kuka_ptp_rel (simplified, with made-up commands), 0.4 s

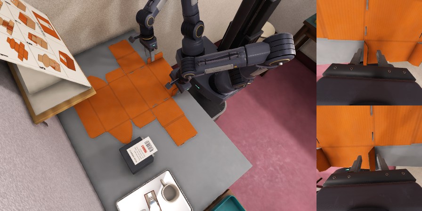R joints -6 8 0 112 -10 61 12, 378 -190 871, 0 20 -98, -3 -98 -20, 45. L joints -20 19 6 108 -11 58 31, 384 57 871, 0 -20 -98, -3 -98 20, 45. Torso joints 359. Base. Camera 779 392 1685, -29 -33 -90, -82 57 5

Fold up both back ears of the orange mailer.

R: PTP_REL {A1 2.37, A2 11.06, A3 -1.87, A4 -14.70, A5 -2.00, A6 2.85, A7 -3.86}
L: PTP_REL {A1 4.03, A2 9.14, A3 -2.49, A4 -14.21, A5 -2.31, A6 4.90, A7 -6.47}
